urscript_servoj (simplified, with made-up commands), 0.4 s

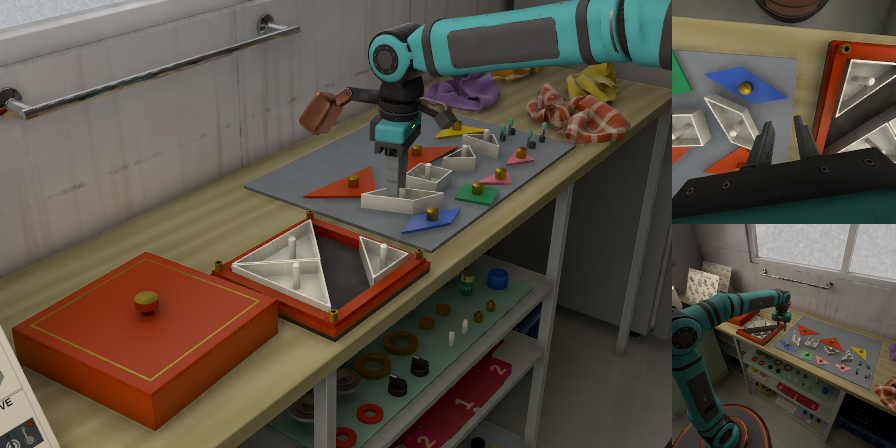R joints 4 0 106 1 74 -19, 647 -41 899, 0 1 -100, -25 97 1, 28. Base. Camera -25 1103 1507, 51 -73 -46, -82 -57 1
servoj([0.0738, 0.0019, 1.8511, 0.0110, 1.2901, -0.3320])
rq_move(191)
set_base([0.000, 0.000, 0.0000])

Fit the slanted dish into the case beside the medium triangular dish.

servoj([0.1985, 0.0777, 1.7869, 0.0056, 1.2743, -0.4184])
set_base([0.000, 0.000, -0.0002])
